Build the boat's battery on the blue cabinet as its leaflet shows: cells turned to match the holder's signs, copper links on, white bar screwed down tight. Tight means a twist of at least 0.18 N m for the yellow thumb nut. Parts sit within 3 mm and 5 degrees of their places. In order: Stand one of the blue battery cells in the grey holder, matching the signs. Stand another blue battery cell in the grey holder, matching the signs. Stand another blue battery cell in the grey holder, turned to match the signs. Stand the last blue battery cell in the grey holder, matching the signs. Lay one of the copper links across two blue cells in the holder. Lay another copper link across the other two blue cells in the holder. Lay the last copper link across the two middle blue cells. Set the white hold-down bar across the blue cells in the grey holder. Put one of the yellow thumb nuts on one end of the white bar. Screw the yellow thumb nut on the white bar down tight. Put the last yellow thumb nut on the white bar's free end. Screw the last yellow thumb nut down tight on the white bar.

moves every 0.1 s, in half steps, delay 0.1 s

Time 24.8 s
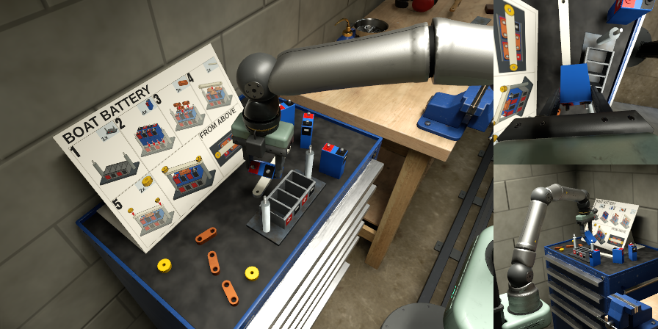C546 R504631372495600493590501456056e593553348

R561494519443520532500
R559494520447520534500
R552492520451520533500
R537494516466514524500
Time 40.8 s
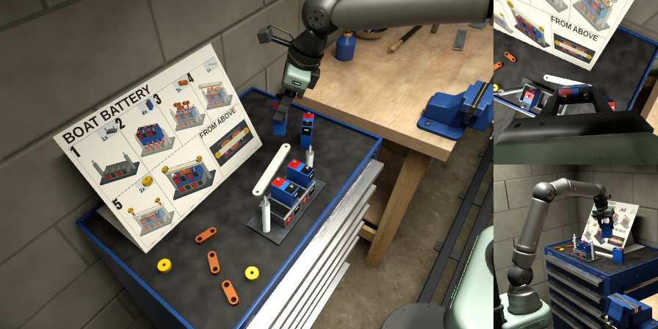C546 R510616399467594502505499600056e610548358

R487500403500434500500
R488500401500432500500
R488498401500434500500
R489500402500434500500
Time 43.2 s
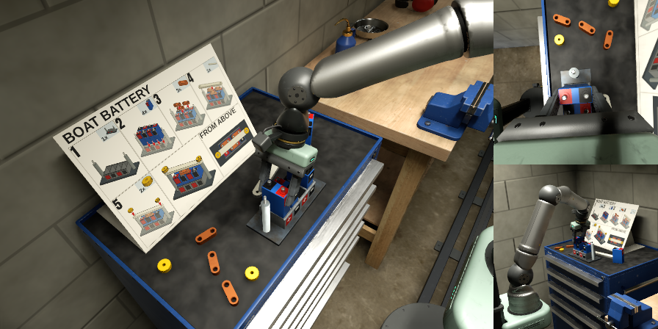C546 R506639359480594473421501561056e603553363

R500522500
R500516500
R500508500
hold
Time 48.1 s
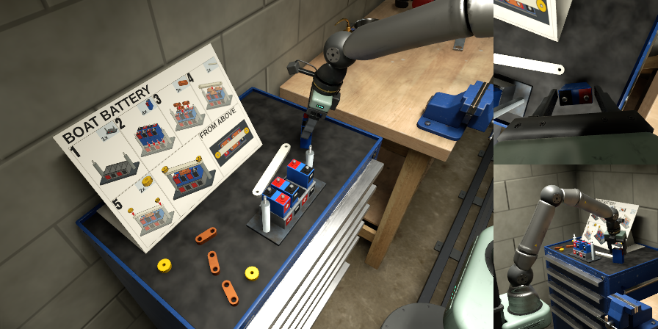C546 R531646423475597506523500597057e611552368

R500500500500500500490
R500500500500500500490
R500500500500500500490
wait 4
R500490500
R500476500
R499448497500502500500
R496420492500508500500
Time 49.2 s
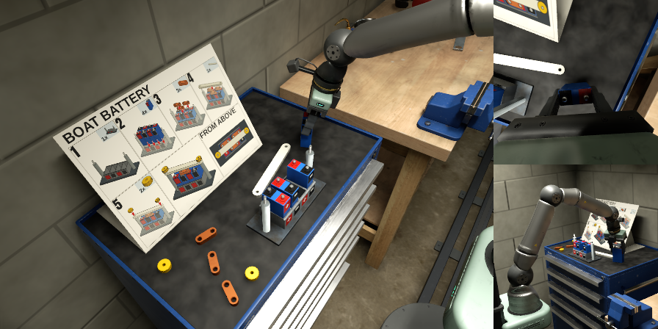C546 R531644423475597506523500597056e611552368

R494406476500526500500
R489402462500544500500
R484406451500558500500
R482416446500564500500
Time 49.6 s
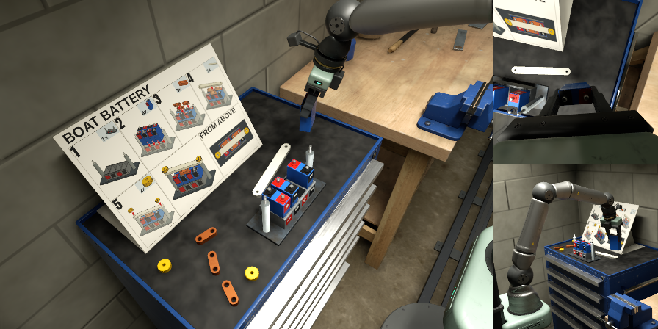C546 R529624418476597511541500591056e614547359

R482442444500566500500
R482468444500568500500
R482488444500568500500
R483496442500568500500
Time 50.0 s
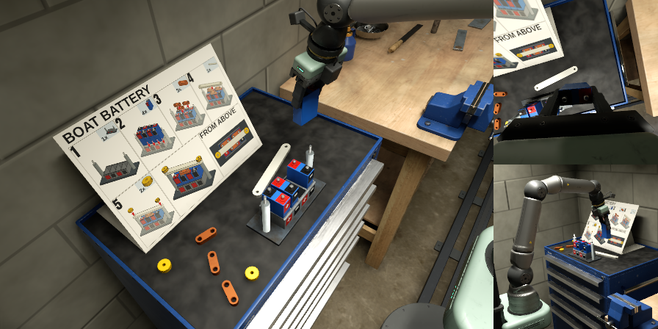C546 R525611404486597522584499554056e613545349

R484500441500568500500
R484500441499568502500
R484500441499566502500
R486500441500566500500
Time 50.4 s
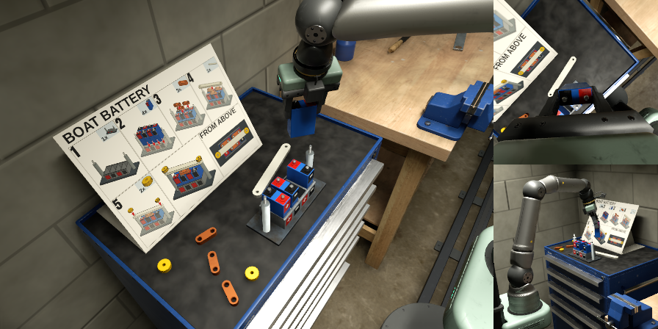C546 R522611391499597526600500506056e607547345

R484504441498568499500
R484510439498566499500
R486528446500560500500
R488544453502552501500
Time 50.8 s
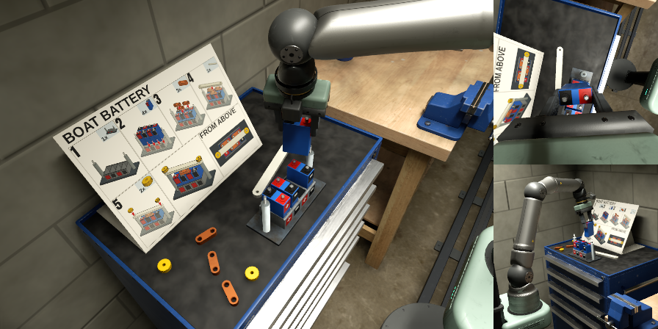C546 R519612380511597523592499462056e600549344

R491540471500532500500
R496526488499514502500
hold
hold
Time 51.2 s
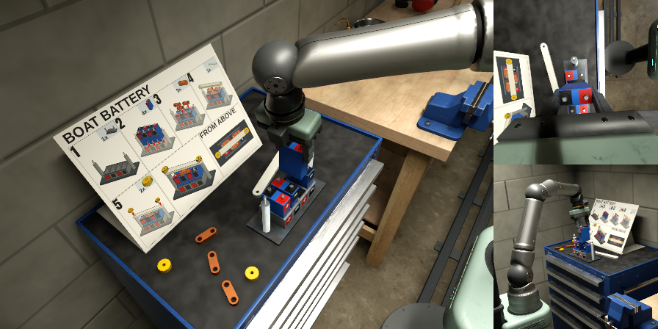C546 R517621373516597520579500439056e596551342

R500498500
hold
R500500500
R502510501
R502524501501500498500
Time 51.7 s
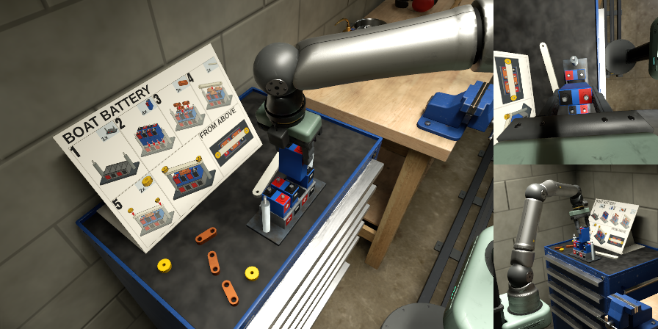C546 R517621373516597520579500439056e596551342

R502540501
R500550500
R500548500
R500542500
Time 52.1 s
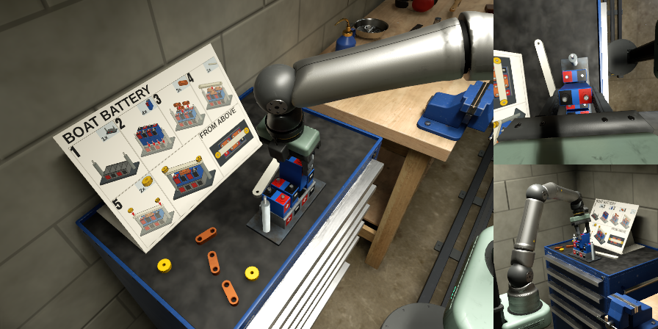C546 R517631373517596521579499439056e594552342

R500536500
R501532498
R500528500
R500528500
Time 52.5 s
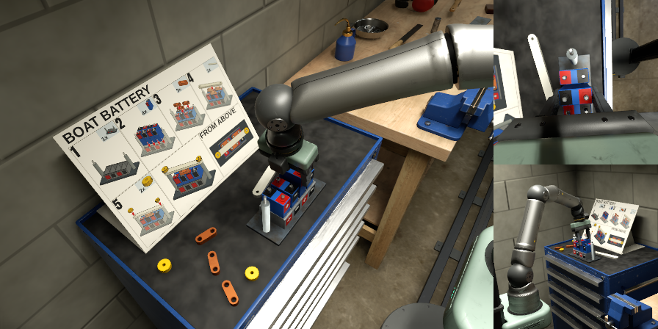C546 R517640373516596521579500439056e592554343

R500524500
R500516500
R501508498
hold
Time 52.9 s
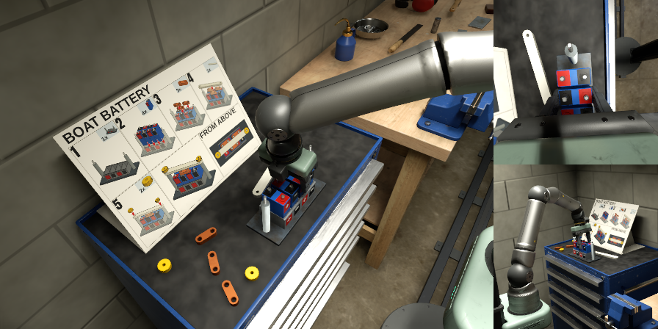C546 R517644373516596521579500439056e590554343

hold
R500502500500502500510
R500502500500502500509e501500509
hold
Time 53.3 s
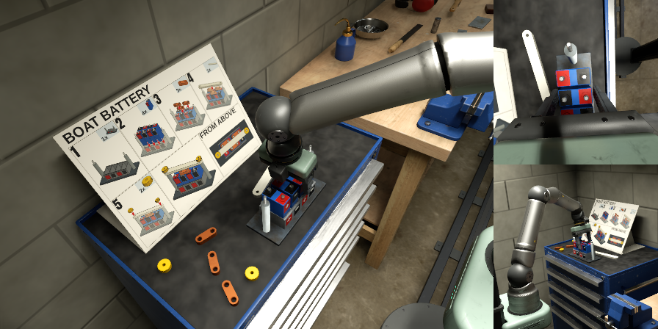C546 R517644373517596521579500438066e590555343

hold
hold
hold
hold
R500490500
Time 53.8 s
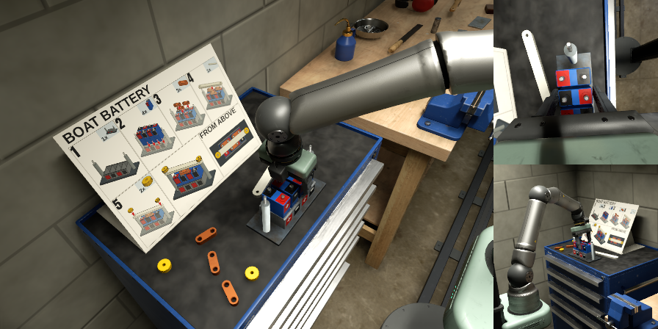C546 R517644373517596521579500438065e590555344

R500478500
R501452498500498500500
R496430492500496500500
R483426472500484500500
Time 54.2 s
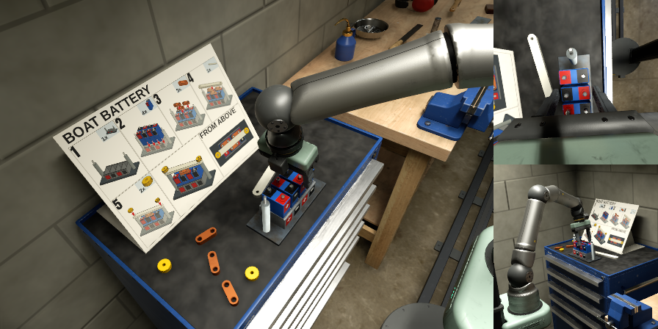C546 R517636372516596521579500439065e592553344

R467436451500470500466
R454460429502458501500
R445486413503450499500
R437500406503446499500
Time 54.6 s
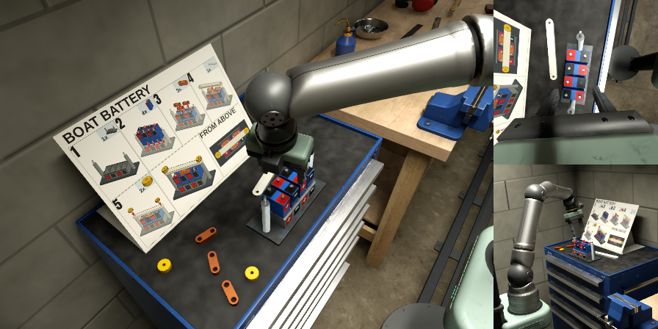C546 R509625360510596525592500461065e593552340

R437506406502444501500
R437522404501444503500
R437542404502444501500
R437566404500444500500
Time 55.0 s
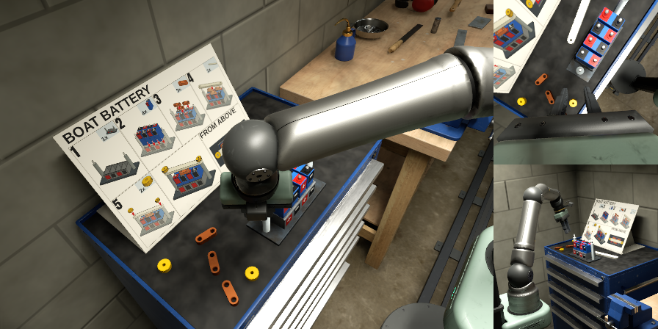C546 R496628338499596528600501503031e586556334

R439580405500446500500
R448582421501454503500
R461574439501466503500
R479550464500480500500
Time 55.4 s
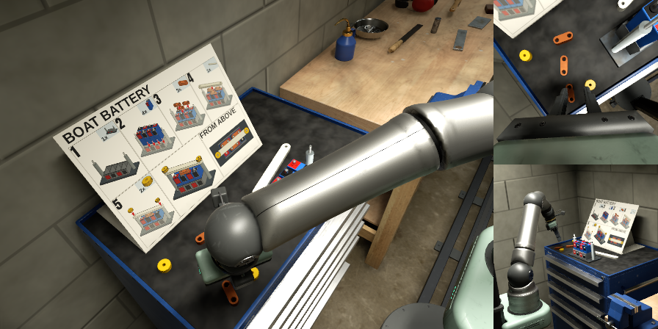C546 R483647318487596527591500542031e574566327

R492528488
R498510499499498502500
hold
hold
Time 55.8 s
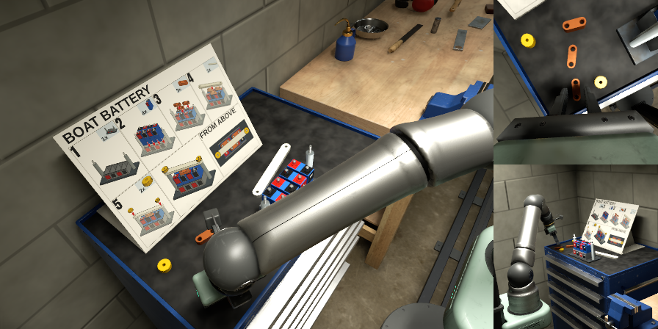C546 R482650316486596526589500546031e572568327

hold
R500506500
R501514503498502499500
R501526503
R500534500
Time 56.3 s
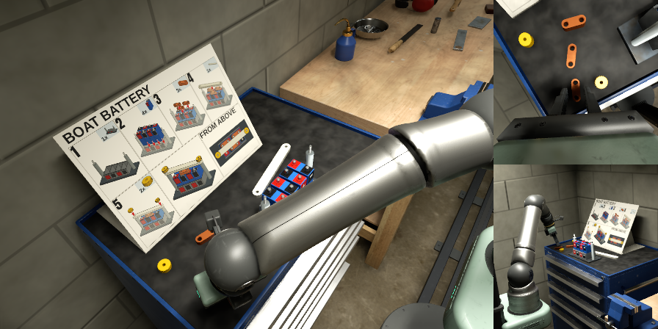C546 R482652317487596525589501545031e572568327

R499530497e490510505
R500518500
hold
hold
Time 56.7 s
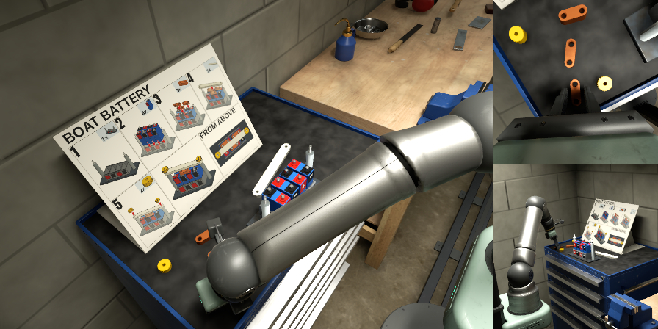C546 R482658316487596525589501545031e570570327

R500500500500500500469
hold
hold
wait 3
R500490500
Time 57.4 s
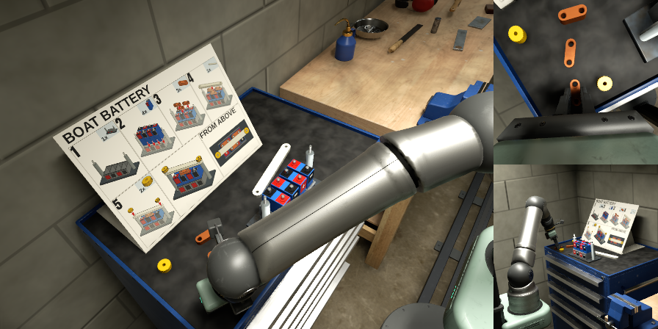C546 R482658316487596525589500545017e570570327

R500476500
R502448505500498500500
R505422510500490500500
R515408529500472500500
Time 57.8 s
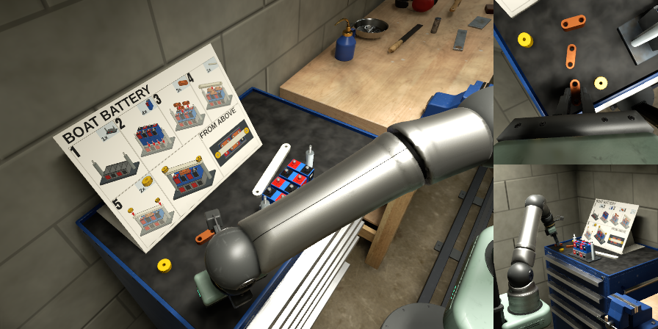C546 R482650317486596525588500547017e572568328

R525404548500454500500
R534408564500444500500
R536420569502436501500
R538448570502432501500
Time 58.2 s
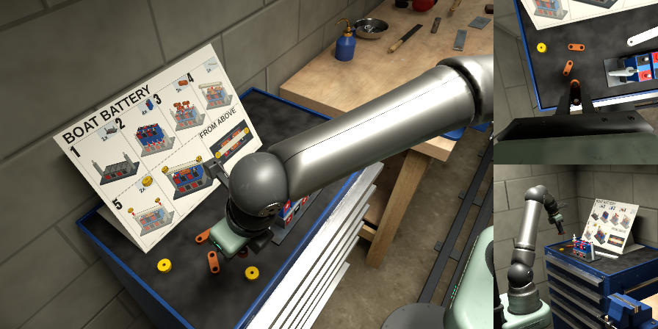C546 R489627331476596517561501580017e590554339

R538476570501432498500
R537492572501434498500
R538498570500434500500
R541500568500432500500
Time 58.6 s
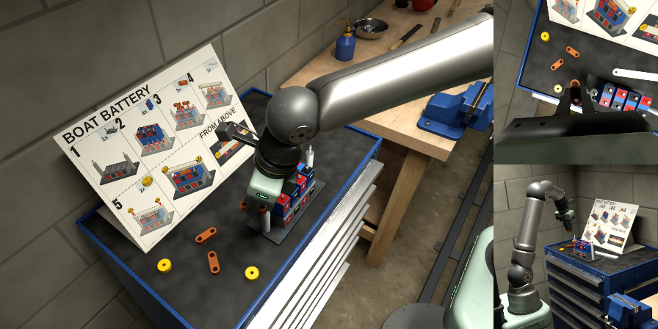C546 R496624344471596505520501598017e600550346

R541500568501432498500e536496547
R540500570503432499500e531502550
R542500571503432499500
R543502569500432500500
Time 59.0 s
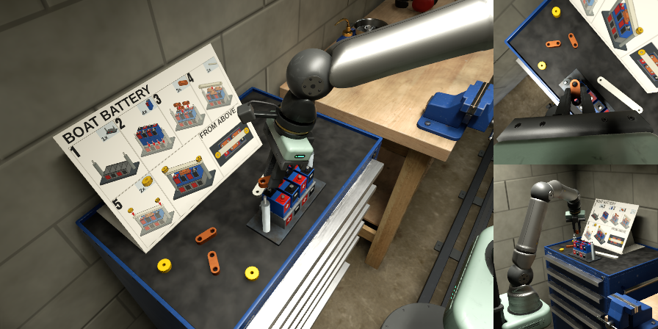C546 R505624360473596491469500595017e609548356

R543508569500432500500
R540522566502438501500
R533536555502448501500
R520536533501468498500
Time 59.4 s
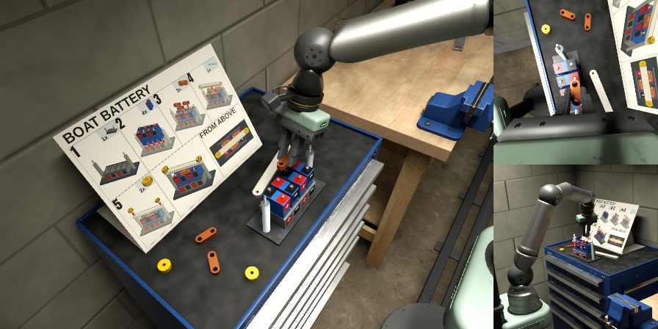C546 R514627374479596479428499570017e612551367

R510524514501486498500
R503510503
hold
R500500500500500500500
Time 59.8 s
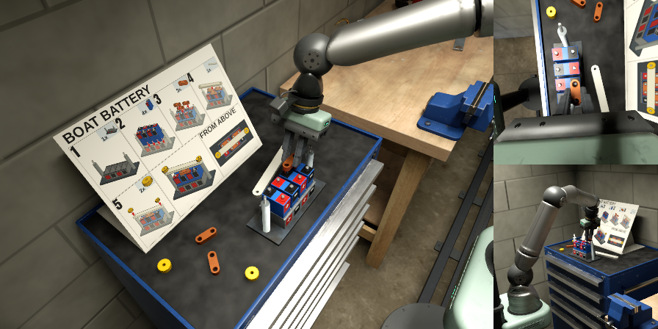C546 R516632378482596478421500561017e612553372

hold
R500500500
hold
R499502502
R500506500500498500500
R500510500
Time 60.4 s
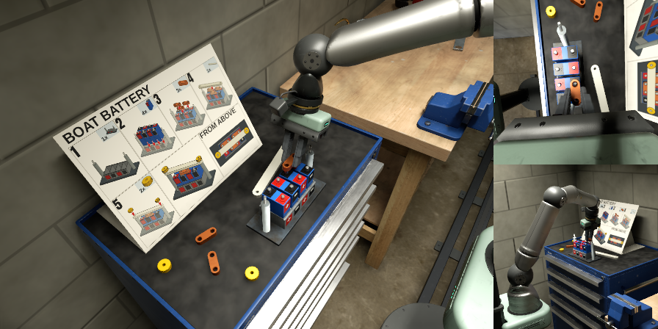C546 R516632378482596478421500561017e612553372

R500512500
R500512500
R500510500
hold
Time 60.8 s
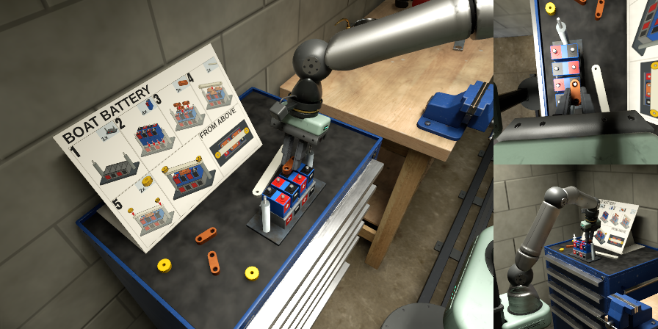C546 R516635378483596477421500561017e611554373

R500502500
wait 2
R500502500500500500510
R500502500500500500508
hold
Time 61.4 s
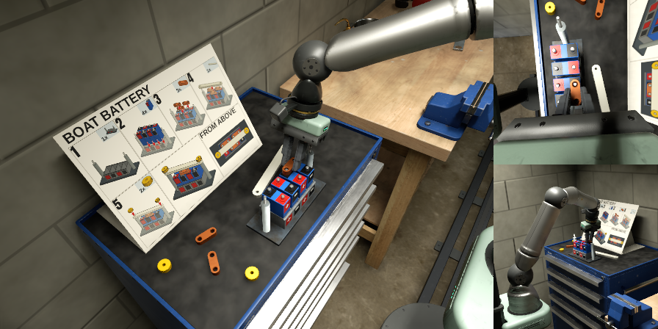C546 R516635378482596477421500561027e611554373

hold
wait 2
R498490499
R495478496
R476464485498504499500
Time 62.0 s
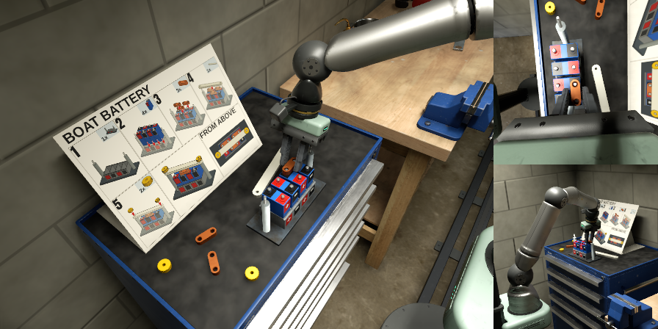C546 R516635378483596477421500561025e611554373

R453458472498508499506
R424472457500512500500
R407490446500516500500
R397508438500518500500
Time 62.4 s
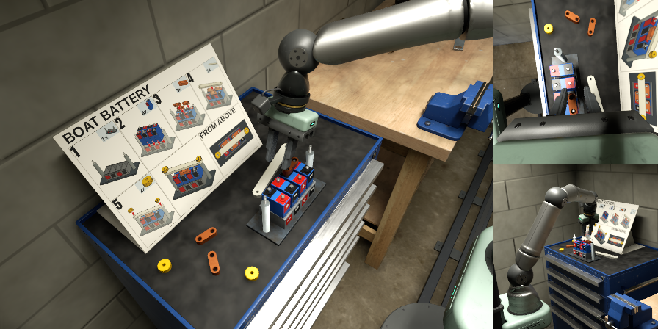C546 R506627372482596478424501565031e605556371

R397522438499518502500
R396546440499518502500
R398572443499518502500
R409584447499516502500
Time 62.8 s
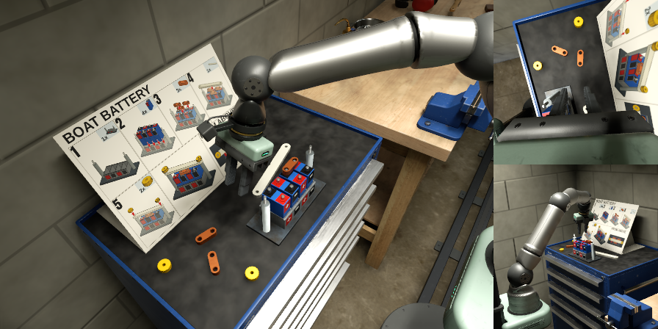C546 R483632358479596480434501575031e585566368

R428580458501512503500
R456556475501508503500
R482532491
R497512501
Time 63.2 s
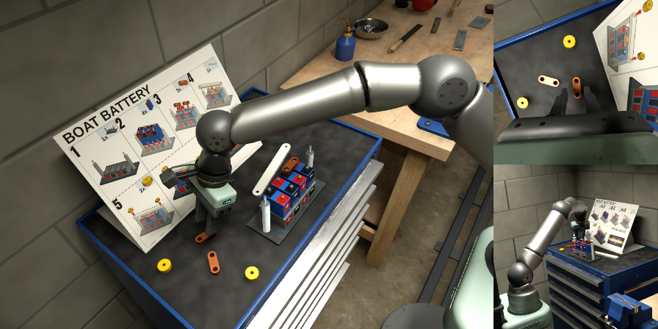C546 R467649348477596482441501581031e570577362

hold
hold
hold
R502506501
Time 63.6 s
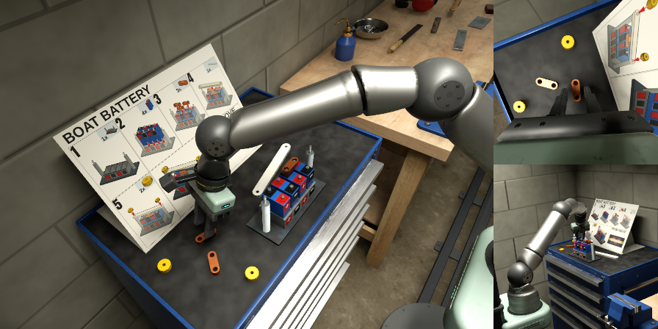C546 R467650348476595482441500581031e570578363

R502514501
R501526503
R500536500
R500530500
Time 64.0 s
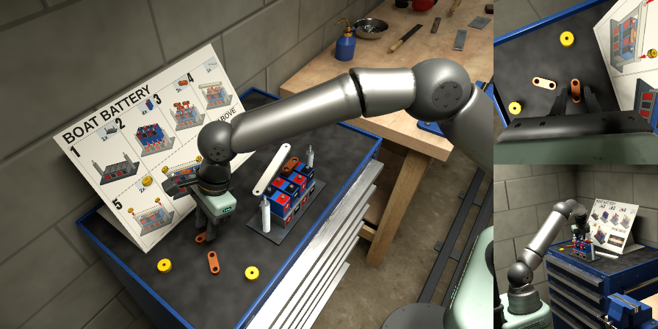C546 R467654349476595482441500581031e570579363

R500518500
hold
hold
R501500498500500500469
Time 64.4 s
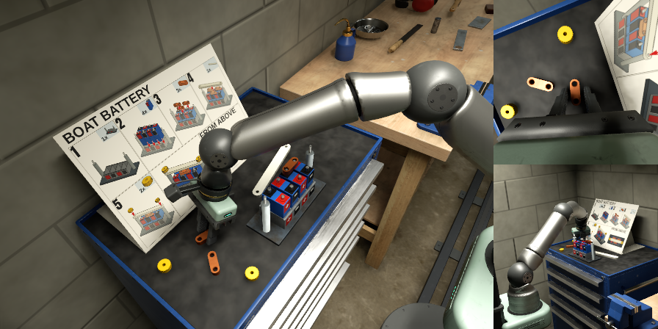C546 R467658349476595482441500581031e569580364

hold
hold
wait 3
R500492500
R500482500
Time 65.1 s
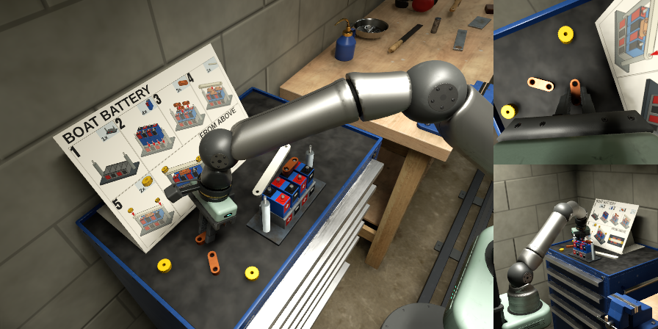C546 R467658348476595482441500581017e569580363

R504458501
R513436505500498500500
R535420515500494500500
R559416524501488498500e557450519
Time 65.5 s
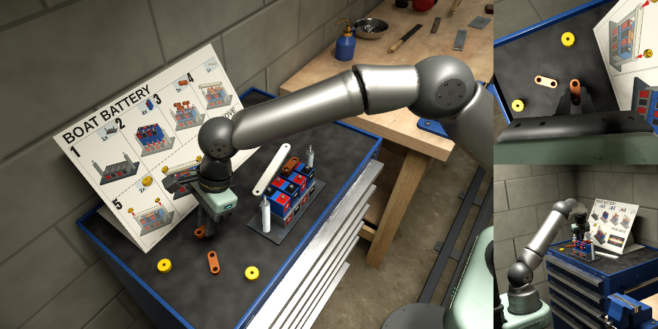C546 R468649349476595482441500581017e572576363

R582420533501482498500
R592432539498480499500
R597456538498480499500
R597482538501480498500
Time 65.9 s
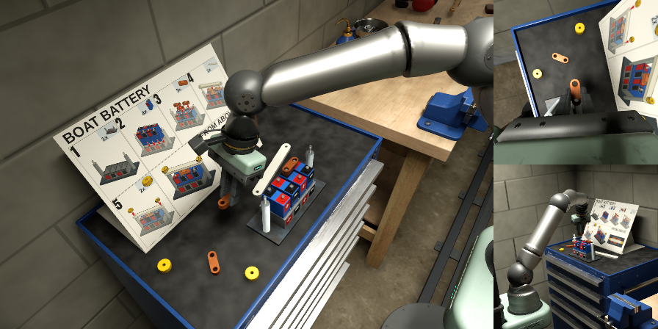C546 R485632356478595480432500573017e587564368

R586500534501482498500
R570510530500484500500
R542512518500490500500
R521510508
